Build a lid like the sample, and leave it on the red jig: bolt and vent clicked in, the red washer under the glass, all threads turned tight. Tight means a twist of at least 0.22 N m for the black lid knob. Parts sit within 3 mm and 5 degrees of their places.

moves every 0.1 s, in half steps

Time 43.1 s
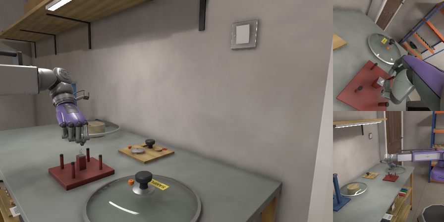C509 R433556407500600500570500428003t518531603i519564604m507534582r492529571l482531564e403506401

Rm500501503r500501503l500501502
Rm500501503r500501503l500501502
Rr500501503l500501502 B504501500
Rr500501503l500501502 B516502500
Rr500501503l500501505 B531504500
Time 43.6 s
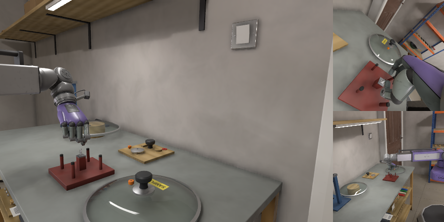C509 R434556409501600500570500428005t518531604i518565605m506536586r492531576l482532567e404506403

Rl500500504 B543506500
B546506500
B540505500
B529504500
hold
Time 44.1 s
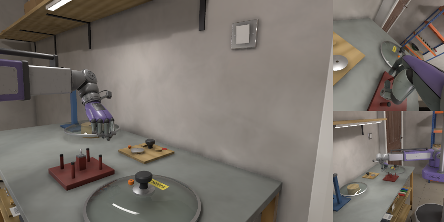C509 R449556425500600500570500428005t518531604i518565605m506536586r492531578l482532570e418506418

hold
hold
hold
hold
hold
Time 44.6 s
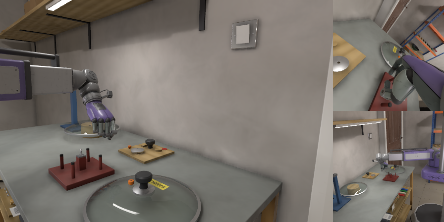C509 R449556425500600500570500428005t518531604i518565605m506536586r492531578l482532570e419506418

R500498497
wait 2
R521494512500486500500t500498500i499502500
R546490528500470500500t500494501i499505500
R567490546500454500500i499505500
R580494558500444500500
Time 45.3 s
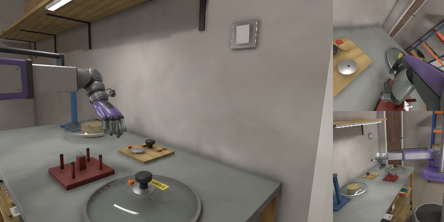C509 R457555430500600500582500442012t518526604i517569605m506536587r492531578l482532570e423505420

R587498568501436499500
R589500572501430499500
R585502574501428499500
R575504572503428500500
R567506571504426499500
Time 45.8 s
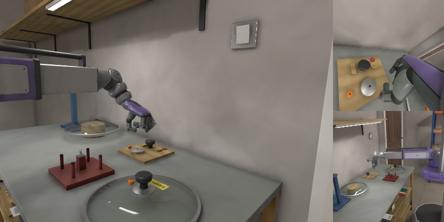C509 R478556449499600499600501498014t518525605i517571605m506536587r492531578l482532570e439505423

R560504567504426499500
R552504561503426497500
R545506555501428499500
R537508548503428500500
R532506542503428500500
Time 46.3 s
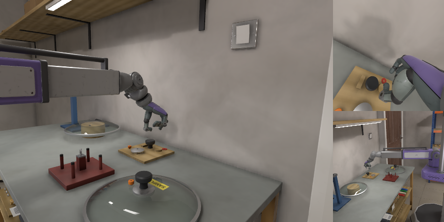C509 R491558464500600499581501558014t518525605i517571605m506536587r492531578l482532570e457507424

R526506531503426500500
R523508522503426500500
R520508511503426500500
R517508503503426500500
R515510490501428501500
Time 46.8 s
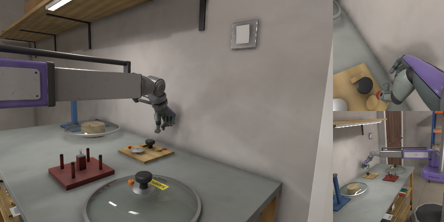C509 R496560470501600499531500595014t518525605i517571605m506536587r492531578l482532570e475509423

R514512480501428501500
R512514470501432501500
R512514464501436501500
R509512467501448501500
R510508473500464503500
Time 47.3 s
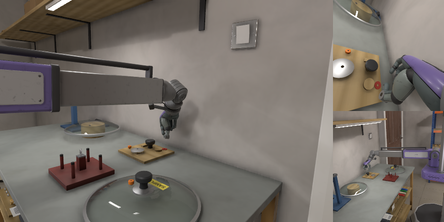C509 R500564464501600500476500597014t518525605i517571605m506536587r492531578l482532570e492513419

R505508486500480503500
R503510497
R500508503
R500504503
hold
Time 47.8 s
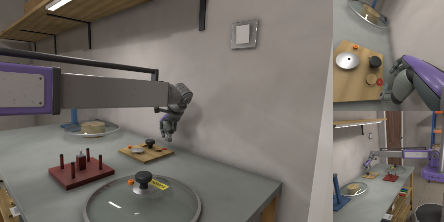C509 R501567463500600500467500594014t518525605i517571605m506536587r492531578l482532570e496515419

hold
R500498497
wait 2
R499518496
R499538496503500500500
R499544496504500501500
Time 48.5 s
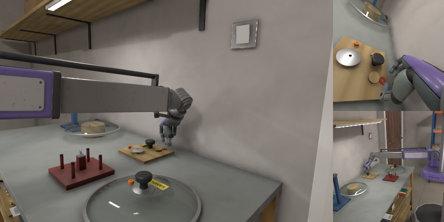C509 R500572462499600501467499594014t518525605i517571605m506536587r492531578l482532570e496519419

R499534496
R497524497
R499516499
R499510499
R500506497
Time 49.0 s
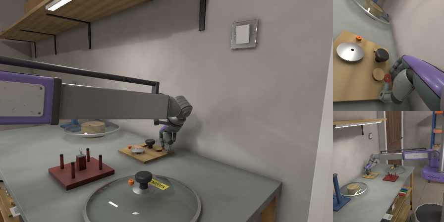C509 R500577462499600502467498594014t517525604i517571605m506536587r492531578l482532570e496525419

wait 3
Ri500500501
Rt499500500
hold
hold
Rt500503500i500497500
Rt501505500i501496500
hold
Ri501496500
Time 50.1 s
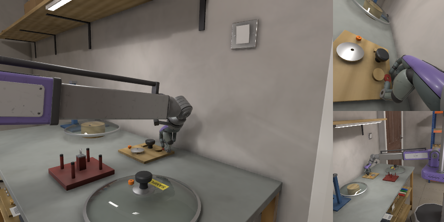C509 R500577462499600502467497594008t517529604i518568605m506536587r492531578l482532570e496525418

Rt500502500i500496500
Ri500496500
Rt500502500i500496500
Rt500503500i500496500
Ri500496500
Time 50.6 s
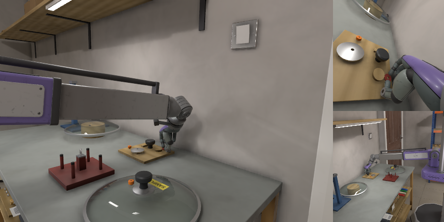C509 R500577462499600502467498594003t517532604i518563604m506536587r492531578l482532570e496525418

R500502497t500501501i500496500
Rt500500499i500498499
Rt501503498i501496498m500498496r500499496l501499497
R500500497l502499496
R500494497t501504499m500498496r500499496
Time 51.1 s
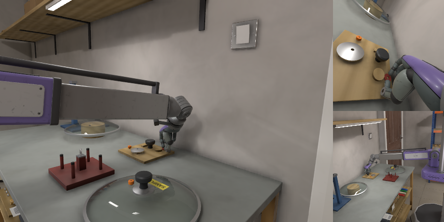C509 R500577462499600502467498594001t518532604i519563604m506534583r492531575l483531567e496525418

R500488497m500498496r500499496l502500496
R500480497i501495498m500498496r500499496l501499496
R500472497m500499496r500499496l501499496
R500466497m500499496r500499496l501500497
R499464499m500499496r500499496l501500498
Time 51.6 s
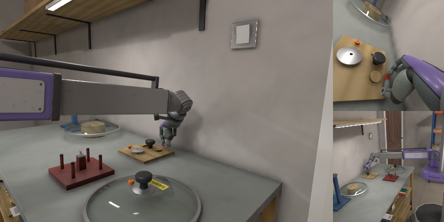C509 R500572462499600502467498594000t518532605i519562604m506532577r492529570l483530561e496520418

R499468499
R500476500t499504497m500500497r500500496l500501498
R501486499
hold
Rm500501498r499500497
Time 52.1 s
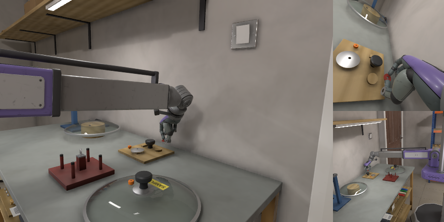C509 R500568462499600502467498594000t518533604i519563605m506532574r492529567l483531559e496517418

hold
R500494497
R500484497
R500470497
R499458499
R499454499
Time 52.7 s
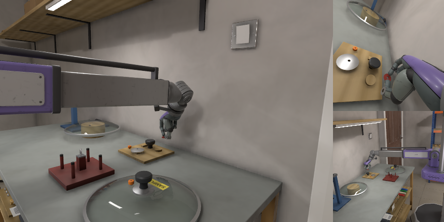C509 R500563462499600502467498594000t518533604i519563605m506533572r492529566l483531558e496512418

R499458499
R500468497
R500482497
hold
hold
hold
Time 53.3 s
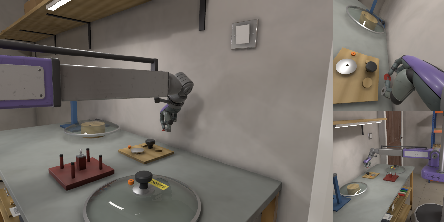C509 R500557462499600502467498594000t518533604i519563605m506533572r492529566l483531558e496507418

B500504500
B499510500
B497518500
B496526500
R497496500 B496533500
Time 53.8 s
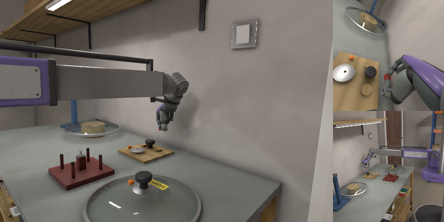C509 R495557467499600502467498594000t518533604i519563605m506533572r492529566l483531558e490507423

B495540500
B494546500
B493552500
B493558500
B493562500
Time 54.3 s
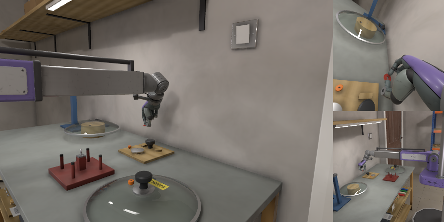C509 R476557485499600502467498594000t518533604i519563605m506533572r492529566l483531558e472507441

B492566500
B491569501
B491571501
B491573500
B491573500
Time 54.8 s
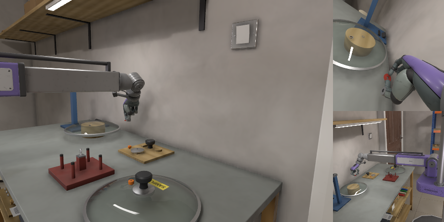C509 R450557510499600502467498594000t518533604i519563605m506533572r492529566l483531558e445507466

B490573500
Rt500503498 B490572500
B491571500
B492568500
B492564500
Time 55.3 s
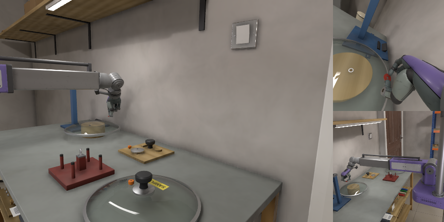C509 R422557537499600502467498594000t518533604i519563605m506533572r492529566l483531558e417507492

B492560500
B493554501
B494549501
B495543500
B495537500
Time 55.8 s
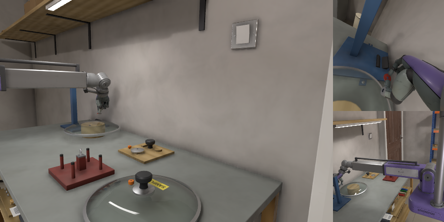C509 R401557556499600502467498594000t518533604i519563605m506533572r492529566l483531558e397507512

B496529500
B497522500
B498514500
B499506500
hold
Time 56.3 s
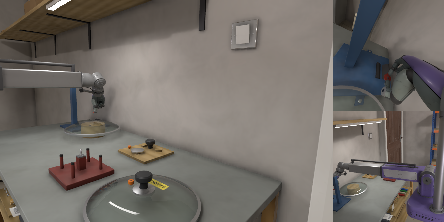C509 R393557563499600502467498594000t518533604i519563605m506533572r492529566l483531558e389507519

hold
hold
hold
hold
hold
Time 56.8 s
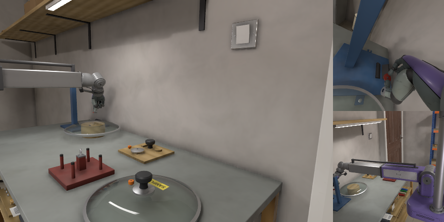C509 R394557563499600502467498594000t518533604i519563605m506533572r492529566l483531558e389507519

R504498476500504500500
R512498450500510500500
R519496423500514500500
R523496408500518500500
R526496394500520500500
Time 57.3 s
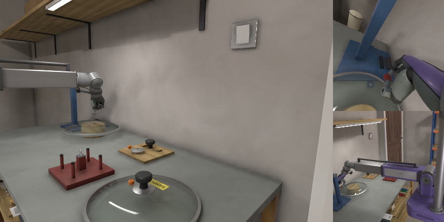C509 R398557547499600502478498597000t518533604i519563605m506533572r492529566l483531558e389507506

R528494388500520500500
R530494387499522501500
R528494388497522500500
R527494389499520499500
R527492387499520499500
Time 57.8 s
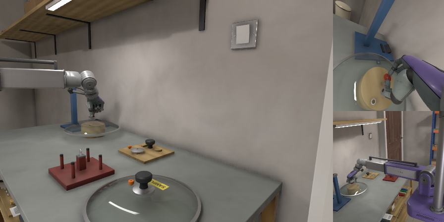C509 R405556519500600502496498600000t518533604i519563605m506533572r492529566l483531558e389506479

R527494387499522501500
R527494387499522501500
R527494389499522499500
R528494388499522499500
R527494389497522500500
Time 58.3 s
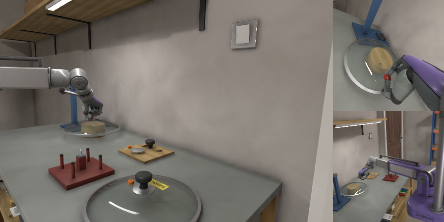C509 R412554490500600502516498599000t518533604i519563605m506533572r492529566l483531558e389505454

R528494388499522501500
R527496389497520500500
R528496388499520499500
R528496388499522499500
R528496388499522501500
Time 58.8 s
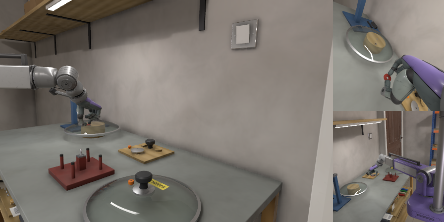C509 R420554462500600502534498594000t518533604i519563605m506533572r492529566l483531558e389504430

R528496388497522500500
R528498388497522500500
R527498389499522499500
R528498391499520499500
R530498389497522500500
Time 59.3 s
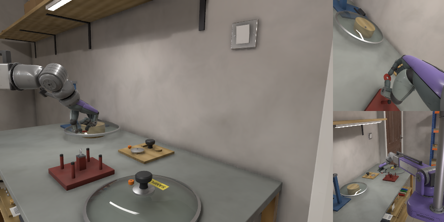C509 R427553433500600501551499586000t518533604i519563605m506533572r492529566l483531558e390504408

R528500391499522501500
R524500398500520500500
R523502408499518499500
R518502428497514500500
R514502449497510500500
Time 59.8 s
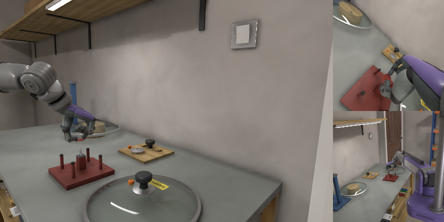C509 R433554410500600501564500577000t518533604i519563605m506533572r492529566l483531558e393504389

R507502473t500502499i500494497
hold
hold
R499498501
hold
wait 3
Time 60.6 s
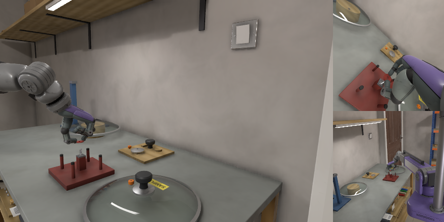C509 R433554408500600500565500576001t518532605i518562605m506533572r492529566l483531558e393504387

hold
R499498501
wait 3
R501510499
R504520496
R504522493
R503516494
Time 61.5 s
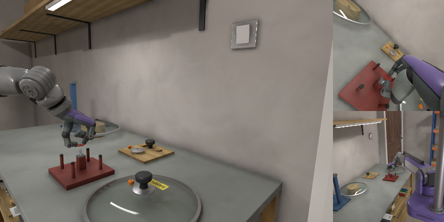C509 R434557408500600500565500576001t518532605i518562605m506533572r492529566l483531558e394507387

R501512499
R500508500
R499508501
R499506501
R500504500
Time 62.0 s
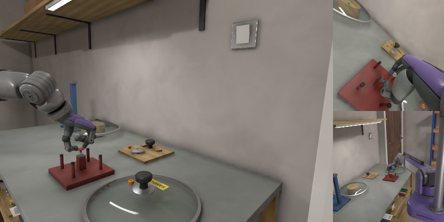C509 R434560407500600500565500576001t518532605i518562605m506533572r492529566l483531558e394509386

hold
hold
hold
R497504500
R497510500
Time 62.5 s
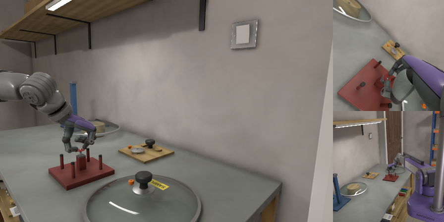C509 R434561407500600500565500576001t518532605i518562605m506533572r492529566l483531558e394509386

R499516501
R500516500
R500514500
R499510501t499504497
R499506501
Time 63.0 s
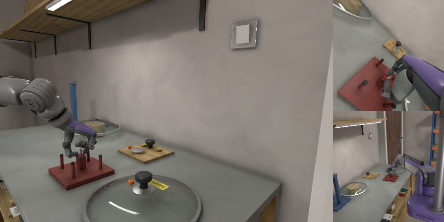C509 R434565407500600500565500576001t517532605i518562605m506533572r492529566l483531558e394513386

hold
hold
R500498500t500502499i501497499r500500499
R500494500t500500501i500499500r500500499l500500499
R499478499t500499500i500501500r499500500l500500499
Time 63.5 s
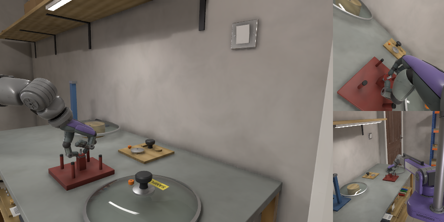C509 R434564407500600500565500576001t517532605i518562605m506533572r492529566l483531558e394513386

R499460501r499500500l500500501
R504452510t500498499i499503500m500500502r500500502
R510456524t500495500i499505500m500501503r500500505l501499505
R523472551t500496500m500500507r500500506l500500505
R538490576m500501506r500500505l500501509
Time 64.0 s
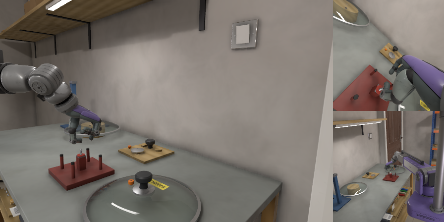C509 R438555415500600500565500576008t517527605i518567605m507533577r491529571l482531562e396505391

R546504593r500501503
R548510597m500501503r500501503
R548512600m500501503r500501503
R548516600m500501503l500501502
R546518598m500501503r500501502l500501502
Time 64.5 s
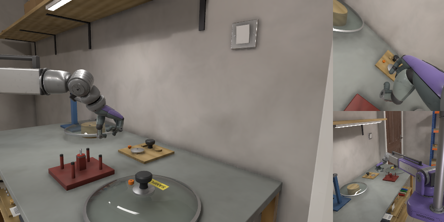C509 R450558440499600500565501576009t517527604i517568605m507535582r492530577l482532568e409507412

R546520596m500501503l500501502
R543520590m500501503
R541522582m500501503
R530520563l500500501
R522518546
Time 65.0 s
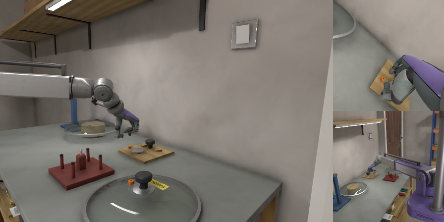C509 R460564460500600500565501576010t517527604i518568605m507536586r492531578l482533570e420512430

R513512524
R507510510
R504508501
R503506500
hold
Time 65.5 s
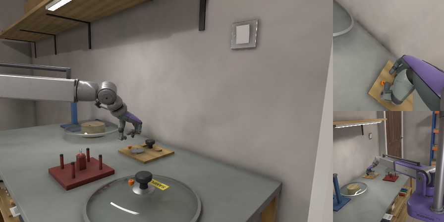C509 R462567462500600500565500576010t517527604i518568605m507536586r492531578l482532570e423515433

hold
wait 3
R500496497
hold
hold
hold
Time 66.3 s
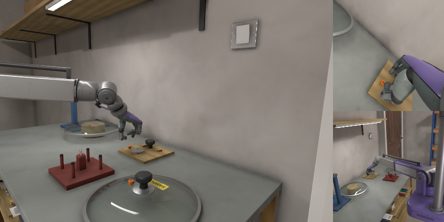C509 R463566462500600500565500576010t517527604i518568605m507536586r492531578l482532570e423515433

R501516496
R506534491
R506540491
R503532494
R500522497
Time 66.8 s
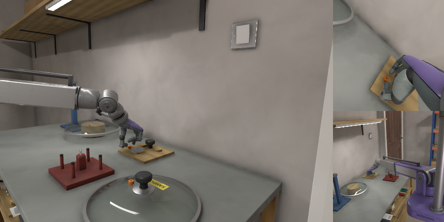C509 R464574461500600500565500576010t517527604i518568605m507536586r492531578l482532570e424521432

R499516499
R499510499
R499506499
hold
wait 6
Rt500504500i500497500
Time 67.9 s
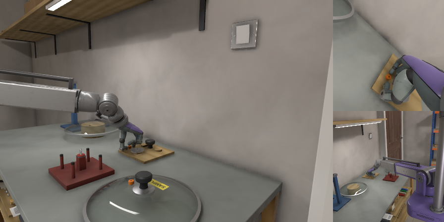C509 R464577461500600500565500576010t517527604i518568605m507536586r492531578l482532570e424523432

Rt501505500i501495500
hold
Rt500503499i501495499
Ri501495499
Rt500502500i501495499
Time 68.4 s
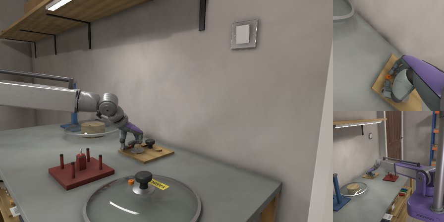C509 R464577461500600500565500576001t517533604i519561604m507536586r492531578l482532570e424523432

Rt500502500i500495499
Rt500500499i500499499
Rt500502498i500497498m500499497r500500497l501499498
Rm500498496r500499496l502499496
R500496500t501504498i501496498m500498496r500499496
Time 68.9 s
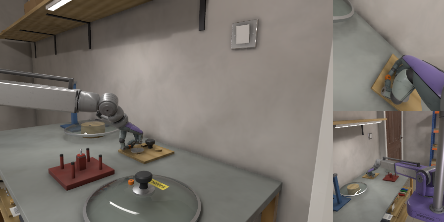C509 R464577461500600500565500576000t518533603i519559604m507535584r492531576l482532568e424523432

R500490500m500498496r500499496l502499496
R499484499t500503499m500498496r500499496l501499496
R499480499m500499496r500499496
R499474499m500499496r500499496l501500497
R499466499m500499496r500499496l501500497
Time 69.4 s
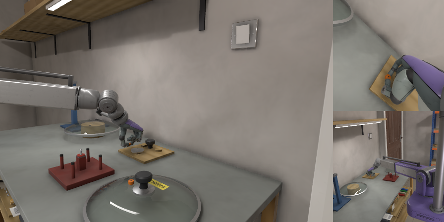C509 R464573461500600500565500576000t518535604i519560604m507533578r492529571l483530562e424520432

R499464499
R499468499m500500497r500500496
R499476499
hold
Rm500501498r500500497l500501500
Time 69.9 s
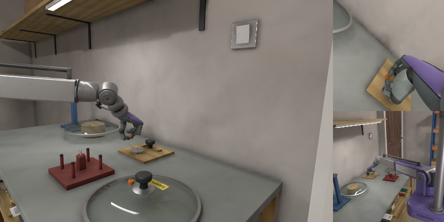C509 R464567461500600500565500576000t518535604i519560604m507532574r492529568l484530559e424515432

R499498501
hold
hold
R499498499
R489498506500502500500
R472496520
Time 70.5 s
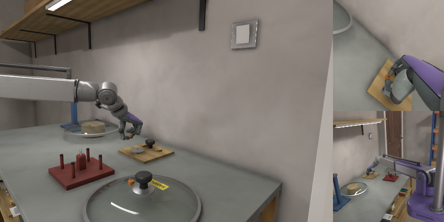C509 R463567462500600500566500575000t518535604i519560604m507533572r492529566l483531559e423515432

R451492539500504500500
R433488552500506500500
R420482562500506500500
R413478566500506500500
R410476569500508500500
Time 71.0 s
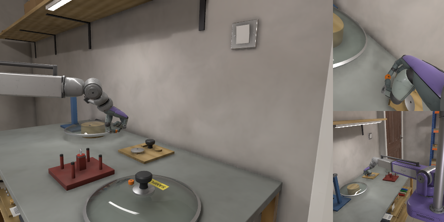C509 R444563476500600500569500572000t518535604i519560604m507533572r492529566l483531559e406512444

R410474569500508500500
R412474570501508501500
R413476569501506501500
R412478570501506501500
R410480569500506500500
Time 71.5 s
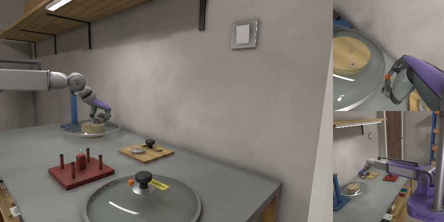C509 R422558494500600500574500567000t518535604i519560604m507533572r492529566l483531559e384507459

R415484567500506500500
R419488563500506500500
R431492553501506501500
R447498540501504501500
R468500524
